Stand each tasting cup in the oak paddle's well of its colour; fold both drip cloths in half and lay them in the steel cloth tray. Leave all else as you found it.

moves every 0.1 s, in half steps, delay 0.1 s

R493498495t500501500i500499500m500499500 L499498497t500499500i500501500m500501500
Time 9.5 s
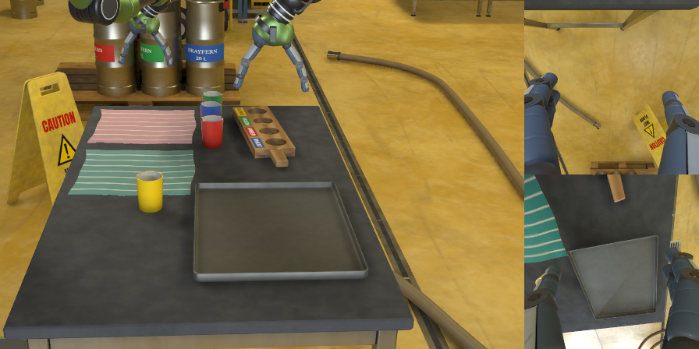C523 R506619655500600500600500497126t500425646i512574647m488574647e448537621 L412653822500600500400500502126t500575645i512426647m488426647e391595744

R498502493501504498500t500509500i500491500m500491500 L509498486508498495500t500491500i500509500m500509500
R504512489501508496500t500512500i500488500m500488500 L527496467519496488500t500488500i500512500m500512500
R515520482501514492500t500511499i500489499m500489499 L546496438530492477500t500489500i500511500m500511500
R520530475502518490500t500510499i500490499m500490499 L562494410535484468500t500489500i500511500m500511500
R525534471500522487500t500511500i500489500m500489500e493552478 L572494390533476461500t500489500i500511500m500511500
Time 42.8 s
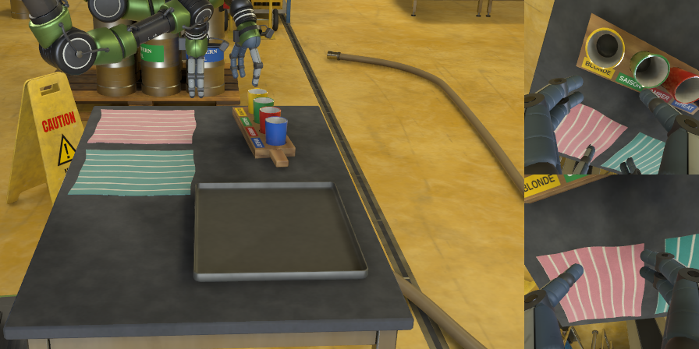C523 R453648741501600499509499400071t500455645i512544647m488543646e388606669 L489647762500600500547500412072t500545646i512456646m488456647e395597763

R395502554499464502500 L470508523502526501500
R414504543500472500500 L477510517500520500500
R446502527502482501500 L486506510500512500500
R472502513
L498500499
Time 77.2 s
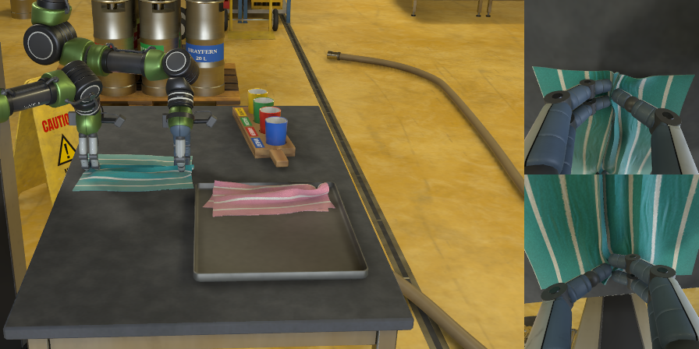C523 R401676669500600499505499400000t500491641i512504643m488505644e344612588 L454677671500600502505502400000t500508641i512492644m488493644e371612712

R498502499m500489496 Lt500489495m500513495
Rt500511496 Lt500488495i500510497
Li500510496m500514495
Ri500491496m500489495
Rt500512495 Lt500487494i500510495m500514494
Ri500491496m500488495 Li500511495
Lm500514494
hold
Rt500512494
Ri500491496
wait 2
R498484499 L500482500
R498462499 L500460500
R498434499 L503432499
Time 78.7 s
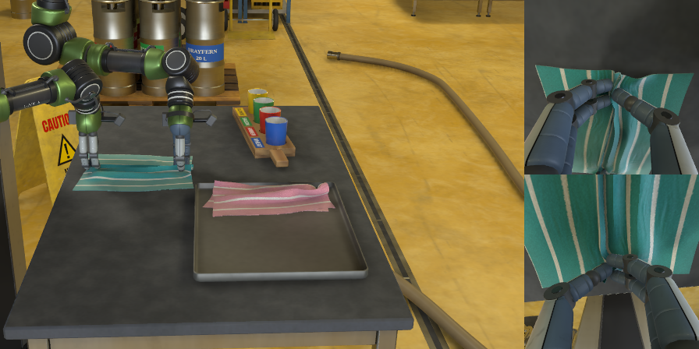C523 R401674669500600499505499400000t500493641i512501643m488505644e343613588 L453674671500600502505502400000t500509642i512493644m488493645e370612712

R496410499t500512494i500492496m500487494 L502410501m500515493
R496388501 L502388501
R498374499t500511495i500492497 L502374501
R506366496497500501500 L510366497498498499500
R517370487496502501500 L522368493
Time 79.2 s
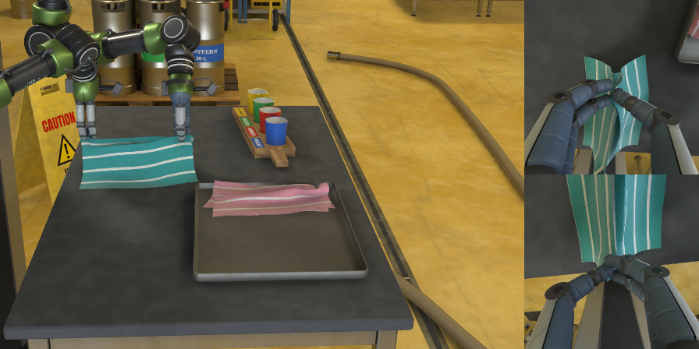C523 R401651668500600499505499400000t500494641i512500643m488505645e344613589 L454651671500600501505501400000t500509642i512493644m488494645e372613711

R549396471t500512495i500492496m500486494 L552392480496496501500
R580426455494502498500 L582422468496494501500
R607460441494502498500t500512494 L607456456496492501500
R619482437494504498500t500513494i500491496m500485493 L620480450494492500500
R624496434494504500500 L623492449494492498500
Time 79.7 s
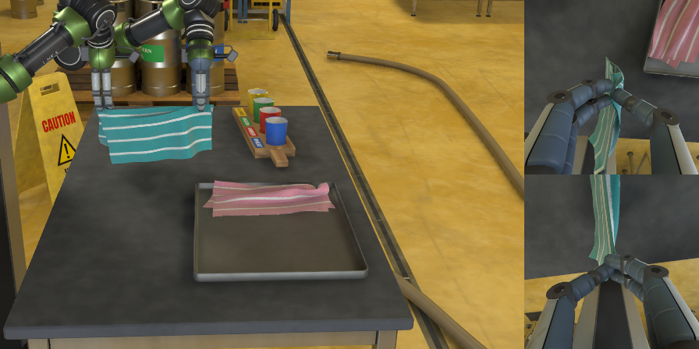C523 R418635659501600496503496400000t500494642i512500643m488504646e353614599 L471636664500600498510498400000t500509642i512493644m488494645e393614705

R624500434494504500500t500513493 L623496449494492498500
R625502432494504498500t500513493i500490495m500484492 L620496450494492498500
R622502434494502498500 L621496448494492498500
R625502432492502497500 L621496448494492498500
R625500432492502497500t500512494 L621496448494494498500t500487494
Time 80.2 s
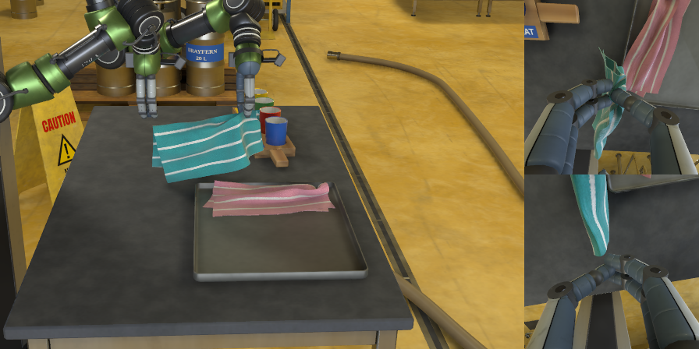C523 R444635645501600492501492400000t500496641i512500644m488500644e369613606 L498636653500600495515495401000t500508642i512493644m488495645e417609698

R625500432494504498500m500489494 L620498450492494497500
R605500445495504496500 L600498458495494496500
R564498466497502497500 L561498473
R524498485i500489495 L523496489499498497500
hold
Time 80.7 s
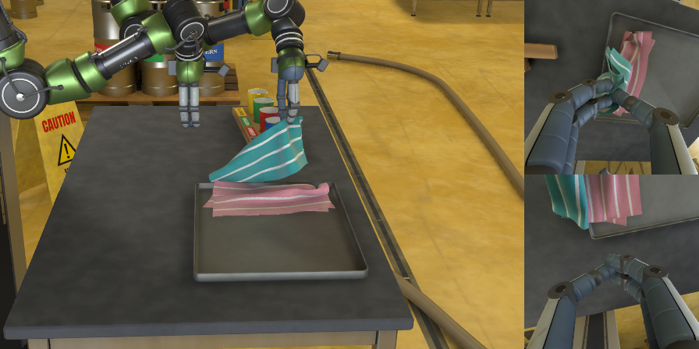C523 R464636635502599489499489401000t500496641i512500644m488500644e383610607 L517636645501600492519492402000t500508642i512493644m488495645e432602693

Rt500509496i500492496m500492496
Rt500503499i500497498m500497498
Rt500497502i500502501m500501501
Rt500495502i500504501m500503501
hold
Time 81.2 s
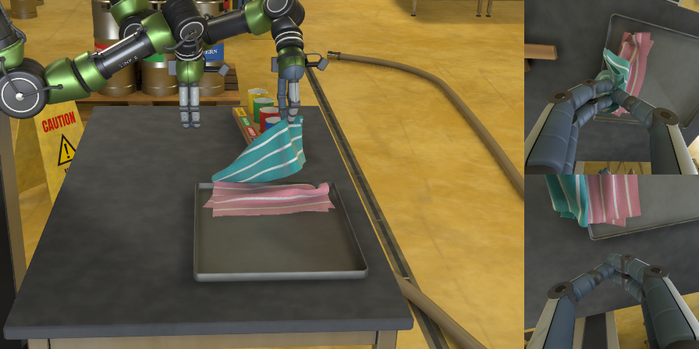C523 R463636635502599489499489401000t500493643i512502645m488502645e383610607 L516636646502600491519491402000t500508642i512493644m488495645e432602693

Ri500502501
Rt500501500i500498500m500498499
Rt500510495i500492496m500492496
R503504503t500507497i500495498m500495498 L500500500
R511512510502502501500t500493501i500510501m500510501 L504504499
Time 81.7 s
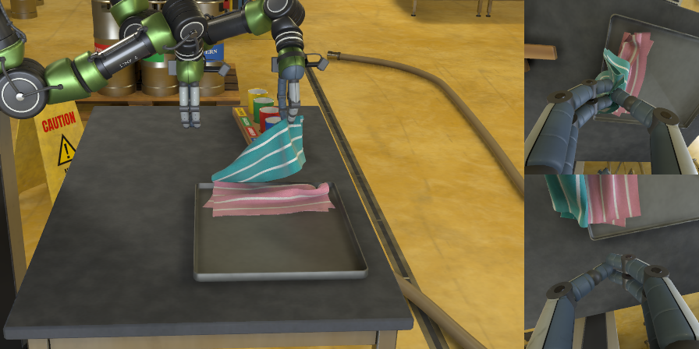C523 R463636635502599489499489401000t500494642i512501644m488501645e383610607 L516636646502600491519491402000t500508642i512493644m488495645e432602693

R520520516504504501500t500478503i500525502m500525502 L508506501
R525524520506506500500i500530502m500530502 L510508502
R525524520t500480502i500521501 L512508502
R525524520504506499500i500512500 L512506502
R524524522504504499500t500494500 L510506502
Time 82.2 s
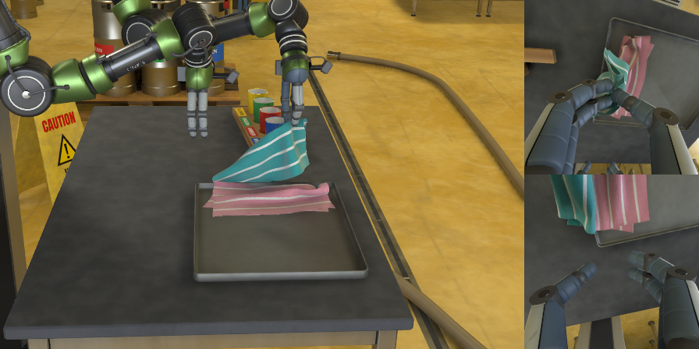C523 R469641639501600492496492400046t500468646i512531647m488531647e386609608 L519637646502600491519491402000t500508642i512493644m488495645e433601693

R526526522506506500500i500502500 L510508502
R526526522506504500500 L510508502
R527526520506506500500 L510510502
R525524520 L511508500
R525524520504506499500 L511508500
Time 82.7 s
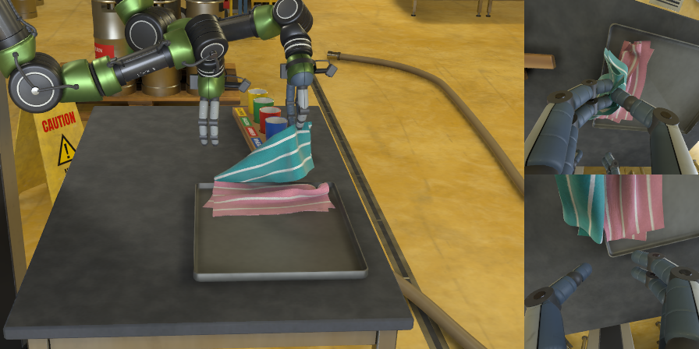C523 R475646644500600496492496400050t500466646i512533647m488533647e390607609 L522640646502600491519491402000t500508642i512493644m488495645e435600693

R525524520504504499500 L511508500
R525524520506504500500 L510508502
R520520516504504501500 L506506500
R511512510
L500500500
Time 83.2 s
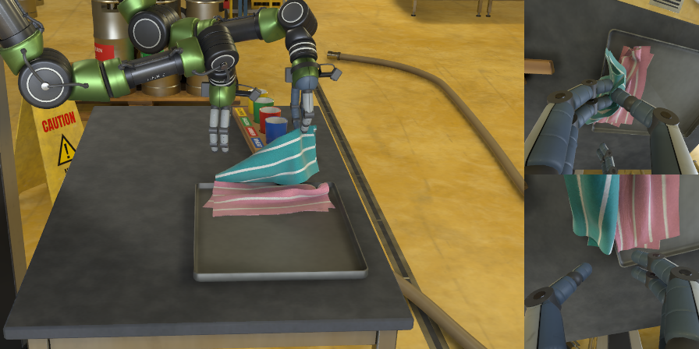C523 R480651647499600498489498401050t500466646i512533647m488533647e394605611 L524641646502600491519491402000t500508642i512493644m488495645e437599692

hold
hold
hold
hold
R498500499499500497500t500499500i500501500m500501500 L498498499499502502500
R504504508490504492500t500491500i500509500m500509500 L498498499492508510500
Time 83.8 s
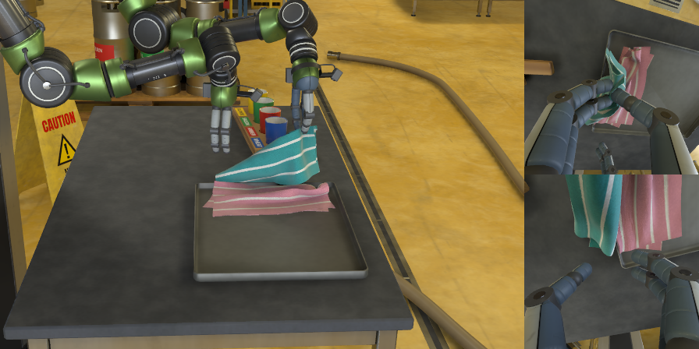C523 R480651648500600498488498401050t500466646i512533647m488533647e394605611 L524641647502600491518491402000t500508642i512493644m488495645e437599692

R510508519480508484500t500490500i500510500m500510500 L499498502484516520500
R516512525473510480500 L501498503478522526500
R519514530470510478500 L503498503475526527500
R519516530468512476500 L501498503475526529500
R519514530468512476500 L501498503475526529500
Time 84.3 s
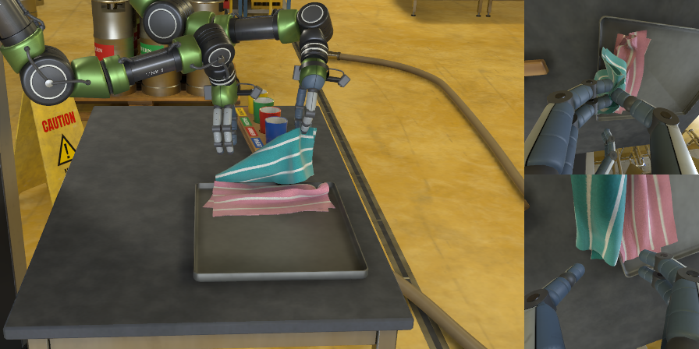C523 R484654652512597480481482404069t500456646i512542647m488542647e393605616 L524642647482596478506479402000t500508642i512493644m488495645e448591694

R518514528468512476500 L499498502478522526500
R518514528470510476500 L500496500481518523500
R518514528470510476500 L498496499488512515500
R516512525472510477500
R510508519
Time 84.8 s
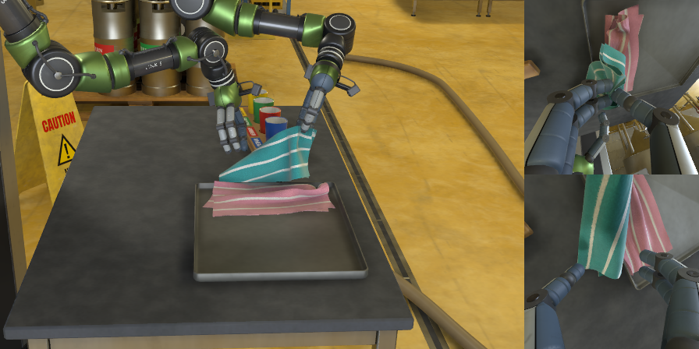C523 R489657658525587457468465412069t500456646i512543647m488542647e394603623 L525642647465589470498468405000t500508642i512493644m488495645e461578694

R503504510490504492500
hold
hold
hold
hold
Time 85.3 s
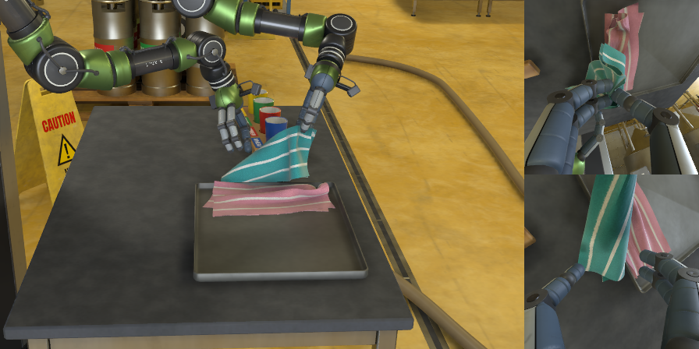C523 R489658659527584453466463414069t500456646i512543647m488542647e394602625 L525641647465589470498468405000t500508642i512493644m488495645e461578694

R501506504503506492500t500508500i500492500m500492500
R505514508505512487500t500512500i500488500m500488500
R508522513508516484500t500512500i500488500m500488500
R508522513509518482500t500504499i500497499m500497499
R510522514509518480500t500511497i500491498m500491498
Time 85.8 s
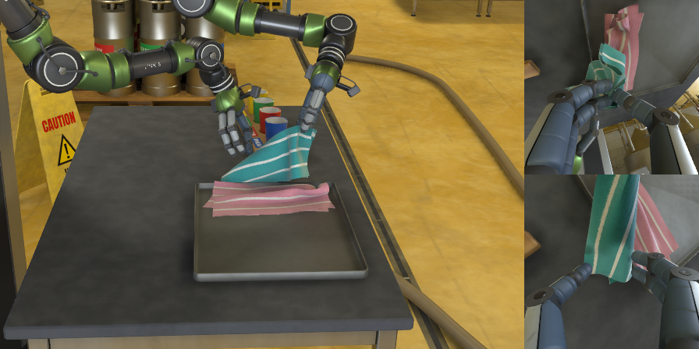C523 R491661661530583453456469416046t500468645i512531647m488531647e393603626 L525641647465589470498468405000t500508642i512493644m488495645e461578694

R508524513507518479500t500503500i500498500m500497500
R509524516507518479500t500508499i500493499m500493499
R507522515507516481500t500497502i500501501m500501501
R505514510507512488500t500497501
Rt500496501m500503501
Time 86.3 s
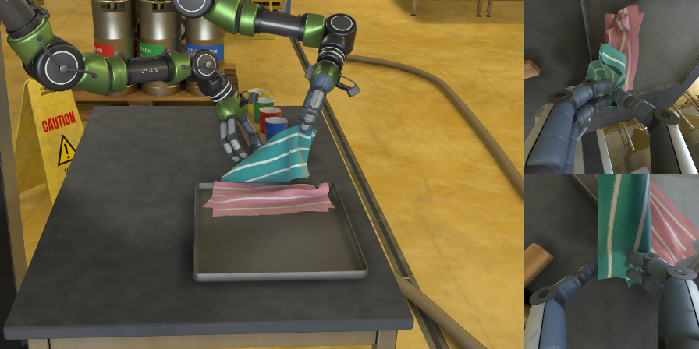C523 R493666664535582454442480421038t500472645i512528646m488527647e393602628 L525641647465589470498468405000t500508642i512493644m488495645e461578694

hold
Rm500501500
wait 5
R497496497
hold
hold
hold
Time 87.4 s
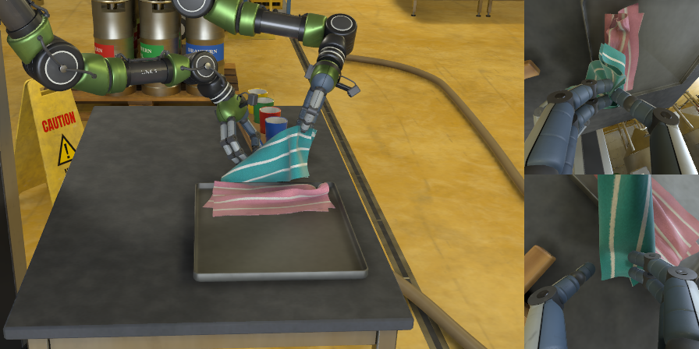C523 R493666664535582454441481421041t500470646i512528647m488529647e393602627 L525641647465589470498468405000t500508642i512493644m488495645e461578694

R501504496
R504510495
R507514492
R507514492
R507514492
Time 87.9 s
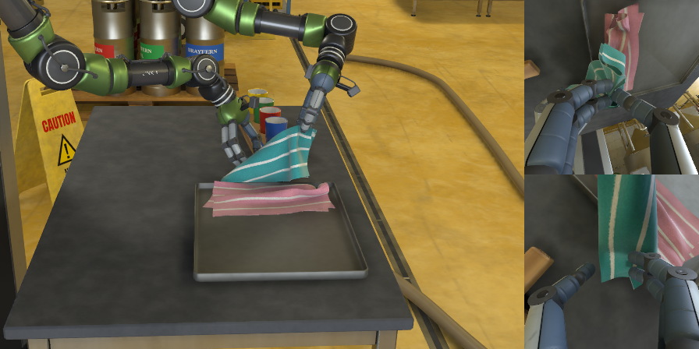C523 R495668663535582454441481421041t500470646i512528647m488529647e394602628 L525641647465589470498468405000t500508642i512493644m488495645e461578694

R505512491
R503508492
R501502496
hold
R498498499498500499500
hold
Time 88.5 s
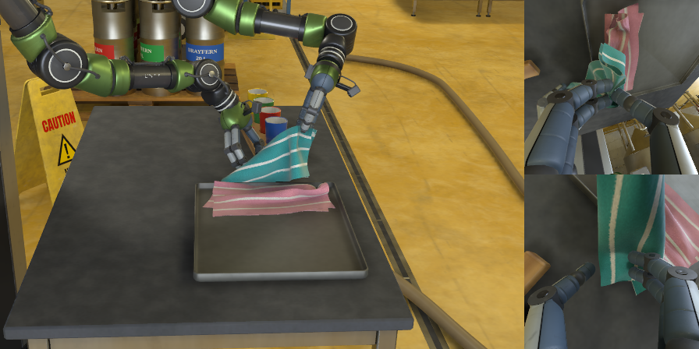C523 R496670662535582454441481421041t500470646i512528647m488529647e395601628 L525641647465589470498468405000t500508642i512493644m488495645e461578694

hold
hold
R501506498492504505500
R503512497483508513500
R506514496475512516500
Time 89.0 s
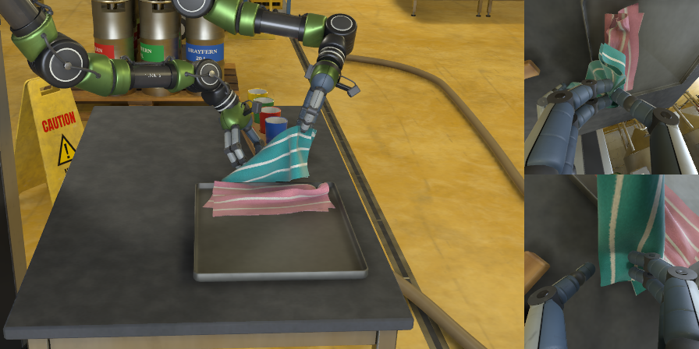C523 R496671662533581451441478423041t500470646i512528647m488529647e398599630 L524641647465589470498468405000t500508642i512493644m488495645e461578694

R506514496474512518500
R502508494481508512500
hold
hold
hold
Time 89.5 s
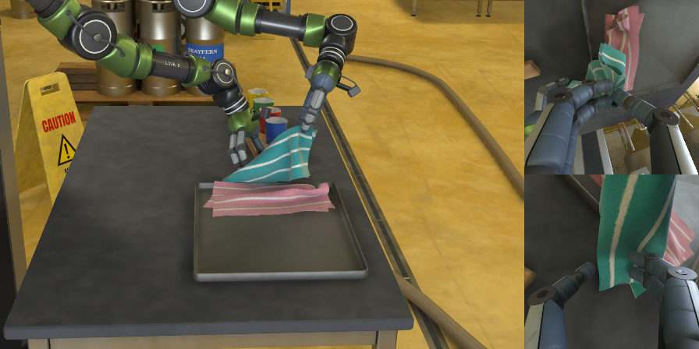C523 R497673661523575438439461431041t500470646i512528647m488529647e408588638 L525642647465589470498468405000t500508642i512493644m488495645e461578694

hold
hold
hold
Rt500505500i500495500m500495500 L496500501
hold
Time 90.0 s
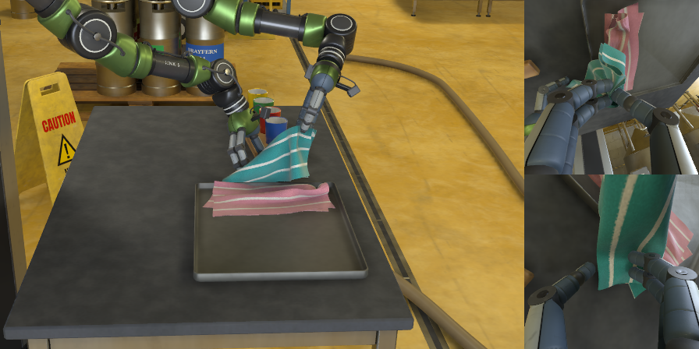C523 R497673661523575438439461431041t500470646i512528647m488529647e408588638 L525642647465589470498468405000t500508642i512493644m488495645e461578694

Rt500505500i500495500m500495500 L492500499
Rt500505500i500495500m500495500
Rt500505500i500495500m500495500 L494500500
Rt500505500i500495500m500495500 L494500500
Rt500505500i500495500m500495500 L493500502
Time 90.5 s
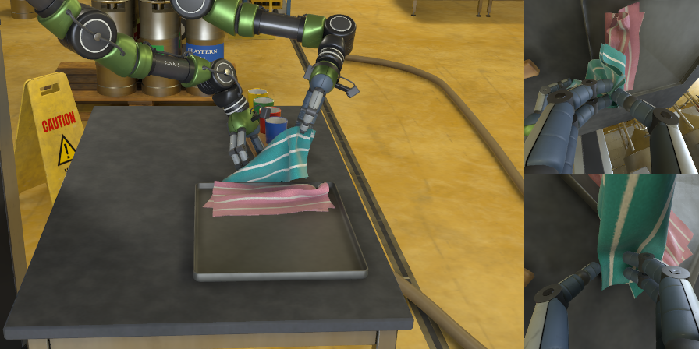C523 R497673661523575438439462431025t500479645i512520647m488521647e408588638 L524642647465589470498468405000t500508642i512493644m488495645e460578694

Rt500505500i500495500m500495500 L493500502
Rt500505500i500495500m500495500 L493500502
Rt500505500i500495500m500494500 L494500500
Rt500505500i500495500m500494500 L494500500
Rt500505500i500495500m500494500
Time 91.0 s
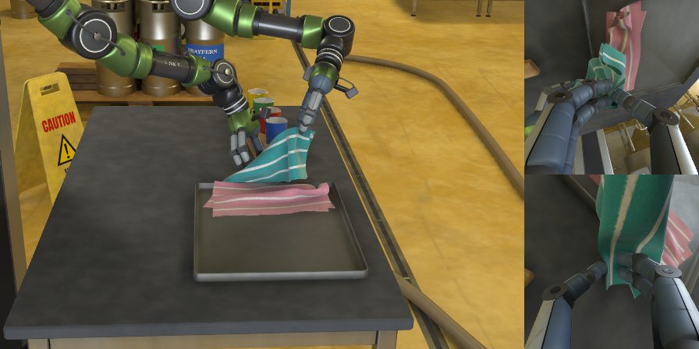C523 R497673661523575438439462431010t500486646i512513647m488513647e408588638 L524643647465589470498468405000t500508642i512493644m488495645e460579695

Rt500505500i500495500m500494500
Rt500505500i500495500m500494500
Rt500505500i500495500m500494500
Rt500506500i500494500m500494500
Rt500506499i500494499m500494499
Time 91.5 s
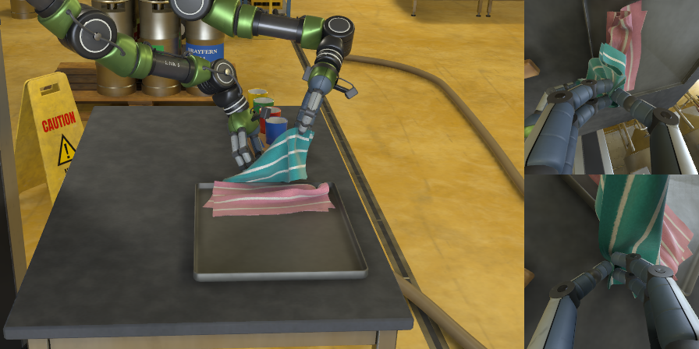C523 R497673661523575438439461431000t500492647i512506647m488506648e408588638 L523643647465589470498468405000t500508642i512493644m488495645e459579695

Rt500503499i500496499m500496498
Rt500512494i500491496m500489495 L494496498
Rt500520489i500485492m500483491
Rt500525485i500480490m500478489
Ri500481490
hold
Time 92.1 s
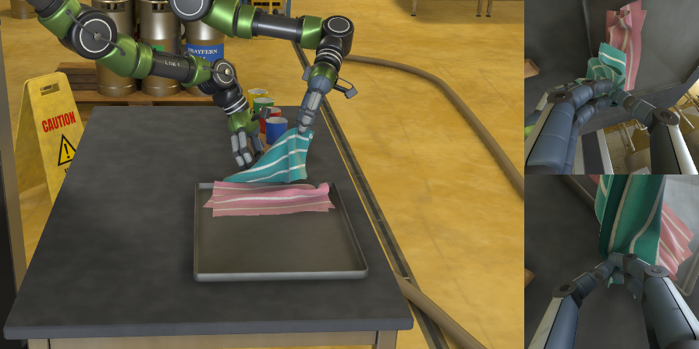C523 R497673661523575438439462431000t500494646i512504647m488505648e408588638 L523643647465589470498468405000t500508642i512493644m488495645e459580695

hold
Rt500520488i500485492m500482491
Rt500506495i500498497m500496496
Rt500489499i500511499m500511498
Rt500486500i500515500m500516499
Rt500482501i500518501m500518500
Rt500490501i500511501m500510501
Rt500496500i500505500
Ri500501500
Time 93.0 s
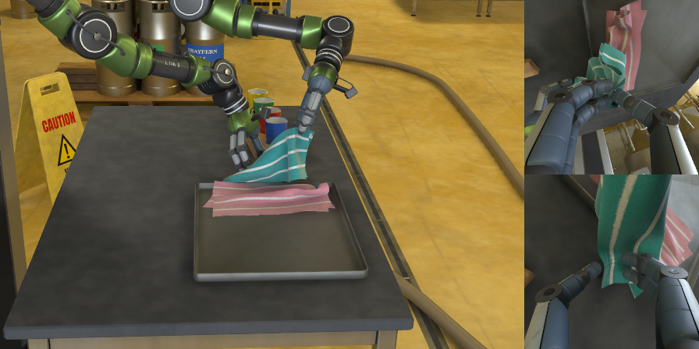C523 R497673661523575438439462431029t500477646i512522646m488523647e408588638 L523643647465589470498468405000t500508642i512493644m488495645e459580695

Rm500499500
R495496496m500499500
R494496494
R493496491
R493496491
R495496492500502500500
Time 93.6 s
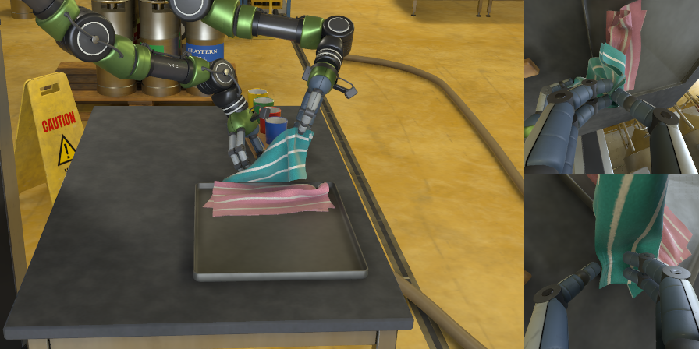C523 R496673660523575438439462431028t500477645i512522646m488522647e407590637 L523643647465589470498468405000t500508642i512493644m488495645e459580695

R493498491
R495496492
R495496492
R495496492
hold
